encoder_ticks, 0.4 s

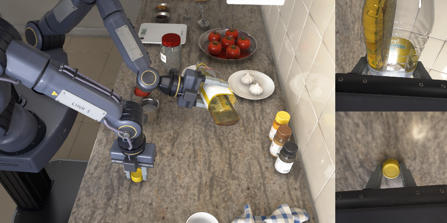R joints -4 30 -12 100 -19 49 -80, 469 -271 13, 0 0 -100, 100 -7 0, 35. L joints -29 59 1 83 50 -50 47, 695 -42 123, 97 4 -24, 23 13 96, 72. Torso joints 522. Camera 613 -746 746, -8 70 -71, 100 9 -2
2007,2392,1912,3186,1835,2608,1133,35,1716,2718,2063,2996,2612,1474,2583,72,522

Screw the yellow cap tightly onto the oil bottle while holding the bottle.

2007,2392,1912,3187,1835,2607,1133,0,1712,2726,2058,2992,2622,1474,2562,67,522
